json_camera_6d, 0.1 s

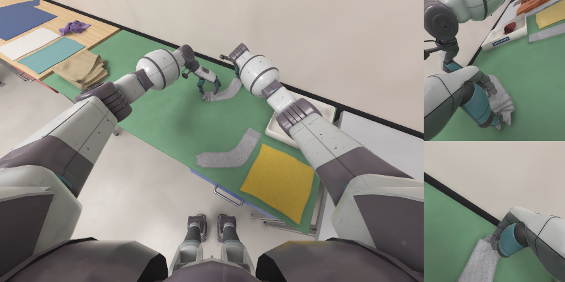R 182 -430 964, 2 43 90, 50 -79 36, 0, tips 19 57 150, 27 69 154, 5 65 153. L -19 -311 906, 2 46 89, -100 7 -2, 52, tips 21 -21 153, 30 -94 154, 6 -95 154. Base. Head 0 63. Camera 1514, 0 -45 -89
{"right": {"position": [0.182, -0.430, 0.964], "rotation": [-0.868, -0.442, 0.226, 0.496, -0.790, 0.361], "gripper": 0.000, "thumb": [0.019, 0.057, 0.150], "index": [0.027, 0.069, 0.154], "middle": [0.005, 0.065, 0.153]}, "left": {"position": [-0.019, -0.311, 0.906], "rotation": [0.072, 0.887, -0.456, -0.997, 0.072, -0.018], "gripper": 0.052, "thumb": [0.021, -0.021, 0.153], "index": [0.030, -0.094, 0.154], "middle": [0.006, -0.095, 0.154]}, "base": [0.000, 0.000, 0.000], "head": [0.001, 1.099]}

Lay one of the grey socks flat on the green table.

{"right": {"position": [0.182, -0.430, 0.965], "rotation": [-0.868, -0.442, 0.226, 0.496, -0.789, 0.361], "gripper": 0.000, "thumb": [0.025, 0.080, 0.139], "index": [0.029, 0.048, 0.145], "middle": [0.006, 0.059, 0.149]}, "left": {"position": [-0.019, -0.311, 0.907], "rotation": [0.072, 0.887, -0.456, -0.997, 0.072, -0.019], "gripper": 0.052, "thumb": [0.021, -0.022, 0.153], "index": [0.030, -0.095, 0.155], "middle": [0.006, -0.095, 0.154]}, "base": [0.000, 0.000, 0.000], "head": [0.001, 1.099]}
